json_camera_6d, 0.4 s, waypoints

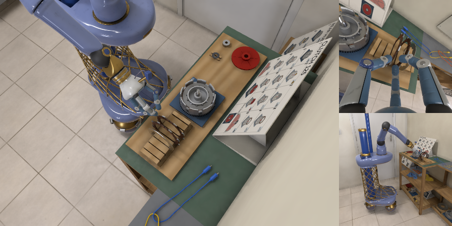R -54 -9 979, 64 69 33, -63 72 -29, 19, tips 0 -18 147, 15 9 146, -15 9 146. Base. Camera 1838, -5 -41 -91
{"arm": {"position": [-0.054, -0.009, 0.979], "rotation": [0.435, 0.021, -0.900, -0.631, 0.720, -0.288], "gripper": 0.019, "thumb": [0.000, -0.018, 0.147], "index": [0.015, 0.009, 0.146], "middle": [-0.015, 0.009, 0.146]}, "base": [0.000, 0.000, 0.000]}

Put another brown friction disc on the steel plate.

{"arm": {"position": [-0.033, 0.013, 0.991], "rotation": [0.445, 0.017, -0.896, -0.625, 0.722, -0.297], "gripper": 0.019, "thumb": [0.000, -0.018, 0.147], "index": [0.015, 0.009, 0.147], "middle": [-0.015, 0.008, 0.146]}, "base": [0.000, 0.000, 0.000]}
